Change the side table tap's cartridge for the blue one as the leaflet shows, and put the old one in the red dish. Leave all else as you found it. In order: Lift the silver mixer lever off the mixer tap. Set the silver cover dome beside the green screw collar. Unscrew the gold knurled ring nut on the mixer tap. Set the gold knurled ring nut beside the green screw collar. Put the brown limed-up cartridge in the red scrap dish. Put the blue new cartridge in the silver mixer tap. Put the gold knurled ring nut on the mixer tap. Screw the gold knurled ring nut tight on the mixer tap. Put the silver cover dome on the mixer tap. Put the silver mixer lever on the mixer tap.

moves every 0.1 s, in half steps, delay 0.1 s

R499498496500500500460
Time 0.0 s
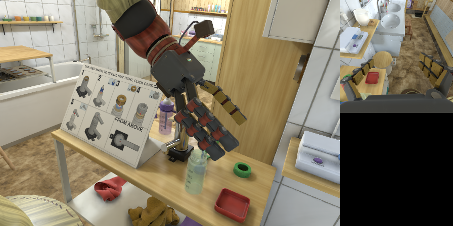C526 R532548328569558456453489412132e440437293

R498498500506504499460
R494498507515512497460
R492498519530526492500
R488498528546540488460
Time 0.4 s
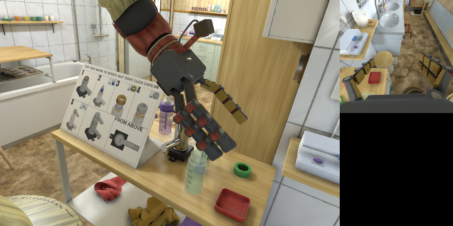C526 R531548330566561457445500416122e440438293

R486500538558552486460
R483500541563560485460
R483500541565564486466
R482498543562566487500
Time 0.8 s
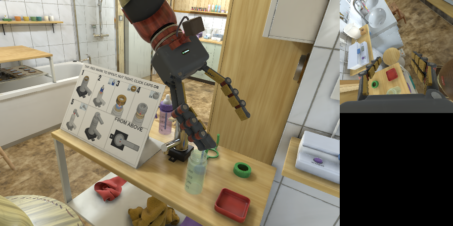C526 R528549338556572460420537453086e441438295

R482498543562568487500
R482498543560570489500
R483500541557572490500
R482500543557572490500
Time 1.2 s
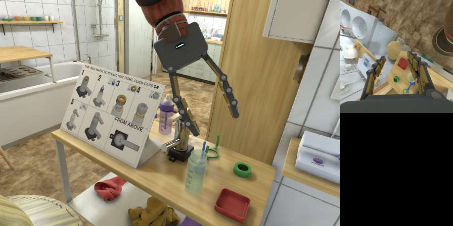C526 R525549347547582466415551507070e441438295

R482500543555574492500
R480498543553576493500
R482498543552576497500
R482500543549576499500
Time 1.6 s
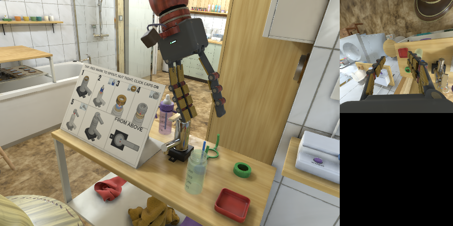C526 R521549358535591479443539573070e442438296

R483498541549578501500
R482498543547580500500
R482498543546580504500
R482498543546580506500
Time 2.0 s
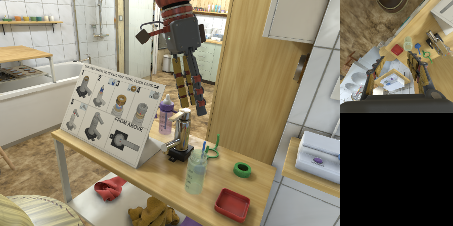C526 R517550367527596492494510599070e442439296

R482498543543582510500
R482498543543582511500
R482498543542582513500
R482498543541582517500
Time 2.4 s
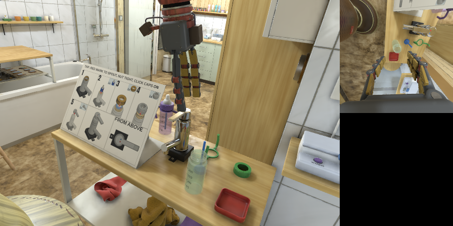C526 R514550377520598507551483584070e441439295

R483498541539582519500
R484498544538582521500
R482498543538580525500
R482498543537580527500
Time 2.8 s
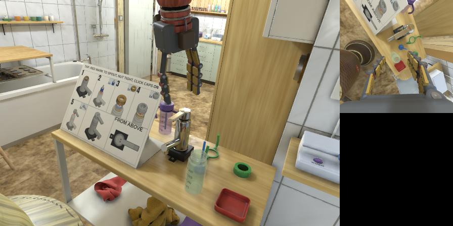C526 R511550387515596523591477535070e441440295

R483498541537578529500
R483496539534572530500
R487496532527558526500
R491496521518542518500
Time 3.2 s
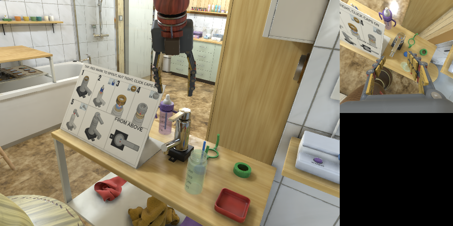C526 R508550395512592538598494482070e441440294

R494498509512522511500
R496498501505508503500
hold
R498496498
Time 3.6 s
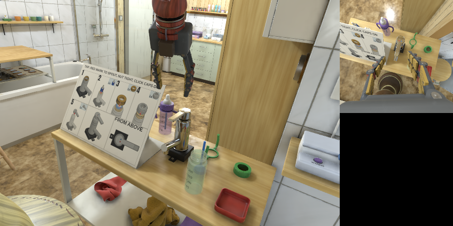C526 R507550397512591541596500472070e441440294

R500496498500500500492
R503502503
R508508510
R516522528
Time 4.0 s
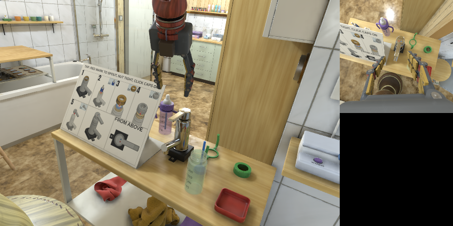C526 R508551398512591540596500472065e442440296

R527536547502502500500
R534550561
R541554566
R539556564502502500500
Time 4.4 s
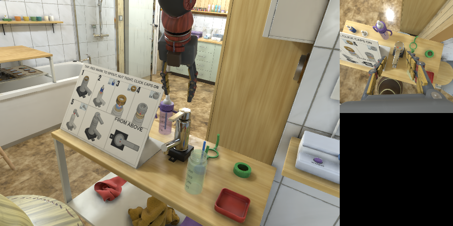C526 R514561410512591540596500471062e452443310

R533558556
R524558540502502498500
R513556523
R505546507
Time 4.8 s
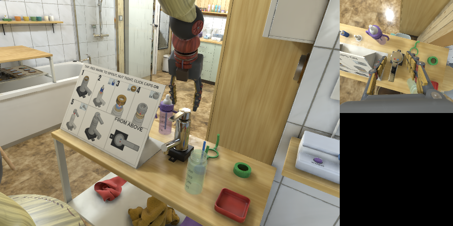C526 R520574420512591540595501470062e461449322

R500532500
R499516496
hold
hold
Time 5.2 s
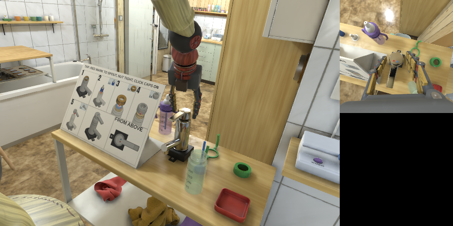C526 R520579420513590541595500470062e462450324

R500498498500500500472
hold
hold
hold
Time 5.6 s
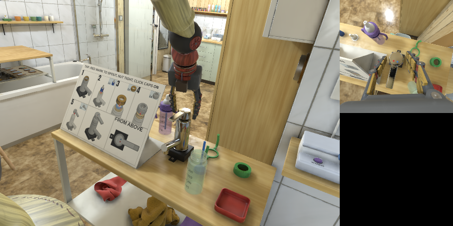C526 R520579420512590541595500470061e463451325

hold
hold
hold
hold
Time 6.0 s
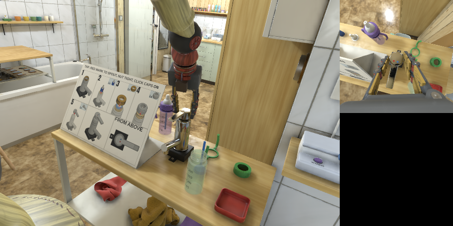C526 R520579420512590541595500470045e463451325

hold
hold
R499488496
R499478496
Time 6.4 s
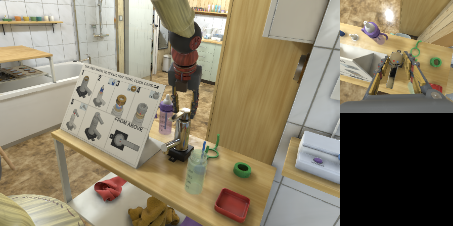C526 R520579420512590541595500470045e462451325

R499470496
R499464496
R498468498
R497466493
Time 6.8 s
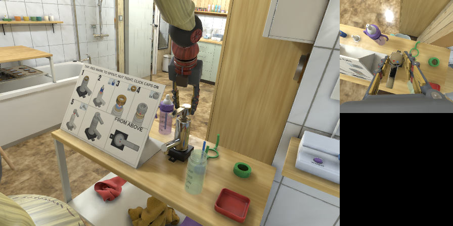C526 R520575420513590541595500470044e461449323

R491468475500498500500
R482470453500494500500
R467480425500492500500
R459490407500488500500
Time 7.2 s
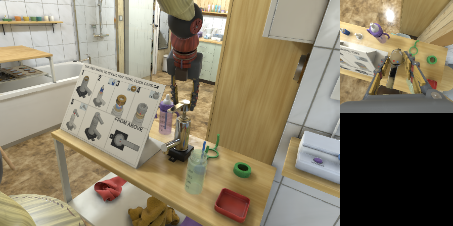C526 R517569412511590541596500473044e455445314

R455506398498486500500
R456516402498484502500
R460538411498482502500
R466558423498482502500
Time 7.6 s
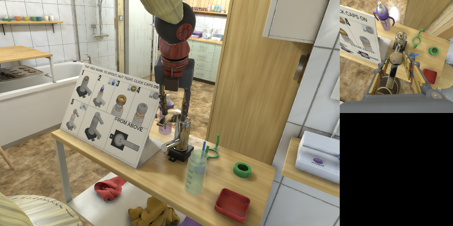C526 R508571394508590542598500482044e449444303

R473582439498482502500
R481594455500484500500
R488602471500484500500
R493604484500486498500
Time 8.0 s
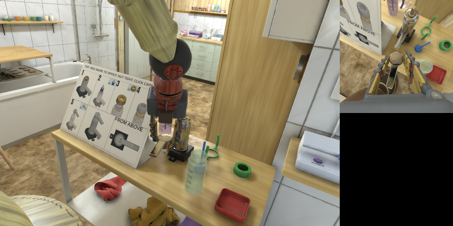C526 R503589383502591542600501494044e449449302

R496604491500486498500
R497600495502490498500
R499586496502494498500
R499568496
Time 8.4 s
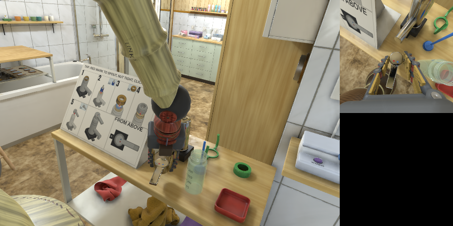C526 R503613382498590543600501504044e459464311

R499544496
R500526498500500500510
R500510498
hold
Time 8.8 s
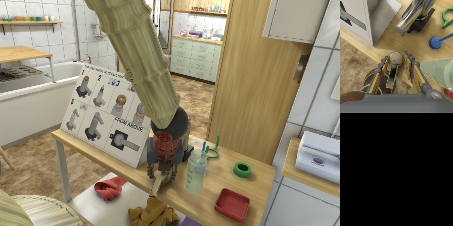C526 R503619382498590543600501504044e461469313

hold
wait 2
R498496498
hold
hold
